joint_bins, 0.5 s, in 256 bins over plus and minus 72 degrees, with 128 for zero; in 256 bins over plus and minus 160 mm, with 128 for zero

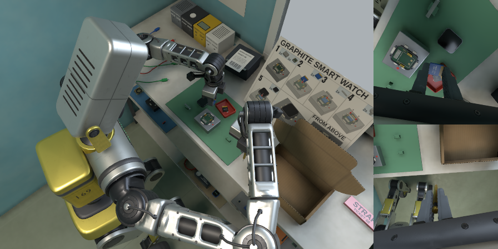R joints 112 53 -89 109 -72 102 -141, 398 -222 230, 1 0 -100, 31 -95 0, 8. L joints 80 22 -78 86 -100 98 7, 480 74 76, 0 0 -100, 82 57 0, 25. Torso joints 303. Base. Camera 90 -458 1017, 22 45 -86, 85 -52 -5

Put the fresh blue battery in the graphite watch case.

128 128 128 128 128 128 128 0 126 124 124 141 127 125 106 50 128 128 128 128
